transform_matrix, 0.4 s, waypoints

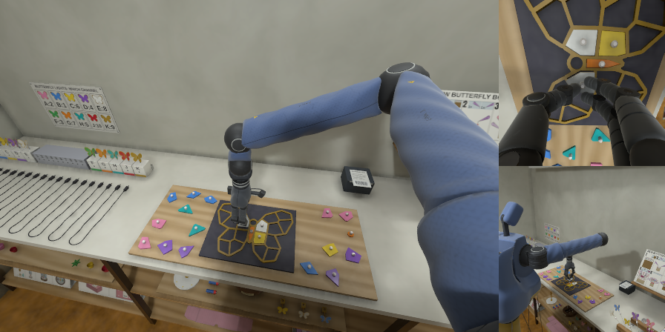R 693 -170 66, 0 0 -100, -86 51 0, 2, tips 0 -14 176, 15 13 178, -15 9 177. Head -17 38. Camera 140 -30 777, 75 -23 -62, -29 -96 0
matrix: -0.505 -0.863 -0.001 0.693 -0.863 0.505 -0.004 -0.170 0.004 -0.001 -1.000 0.066; gripper: 0.002; thumb: 0.000 -0.014 0.176; index: 0.015 0.013 0.178; middle: -0.015 0.009 0.177
head: -0.298 0.668

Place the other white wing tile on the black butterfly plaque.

matrix: -0.503 -0.864 0.002 0.693 -0.864 0.503 -0.002 -0.169 0.000 -0.003 -1.000 0.057; gripper: 0.000; thumb: 0.000 -0.011 0.176; index: 0.015 0.009 0.177
head: -0.285 0.668
